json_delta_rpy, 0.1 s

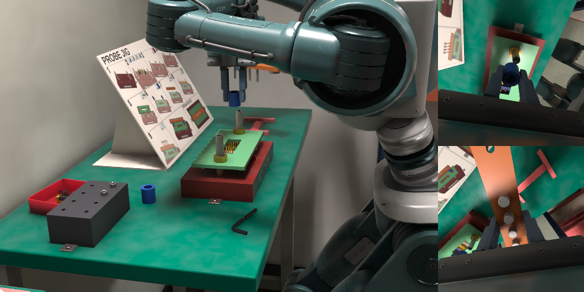R 333 -329 199, 0 0 -100, -47 -88 0, 40. L 317 -123 163, 0 0 -100, -100 -1 0, 27. Base. Camera 38 1051 456, 25 -91 -32, -97 -25 -3

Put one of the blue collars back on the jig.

{"right": {"grip": 0.27}, "left": {"position": {"x": -1.5, "y": -2.2, "z": -4.5}, "grip": 0.00}}
